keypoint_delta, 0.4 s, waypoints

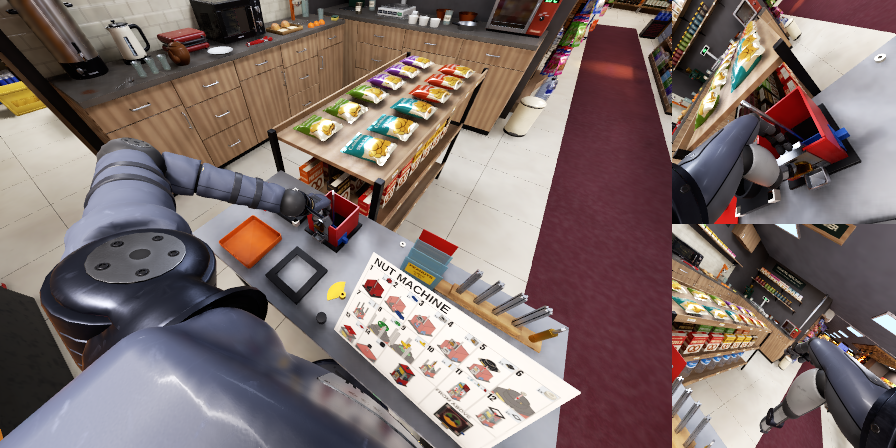R 539 260 41, 11 82 56, 15 -57 81, 96, tips 15 -12 123, 21 106 124, 4 106 125, -13 107 122, -28 104 102. L -51 614 500, -2 99 10, -55 7 -83, 18, tips 14 -28 125, 23 -61 125, 7 -62 125, -10 -43 56, -22 -41 51. Base. Head 36 52. Camera 736, 0 79 61, 100 0 0

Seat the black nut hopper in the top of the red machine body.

R499500500502500500502500500t500500500i500500500m500500500r500500500l500500500 L499490500498499497503499504t500501500i501496500m500498500r500501505l500501506 B500500501 E498500
